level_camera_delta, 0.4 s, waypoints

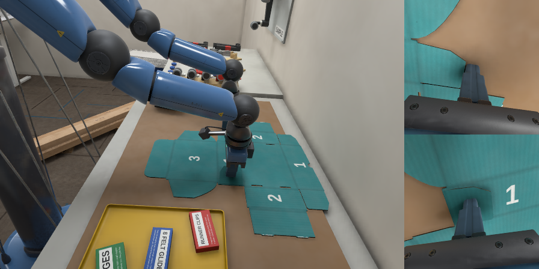R 110 483 572, 0 99 17, 3 -17 99, 0. L 117 491 845, 0 100 0, 3 0 100, 0. Base. Camera 512, 3 53 85, 100 -5 0

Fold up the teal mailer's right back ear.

R502511501502500499501 L502497491493500501501 B500500500
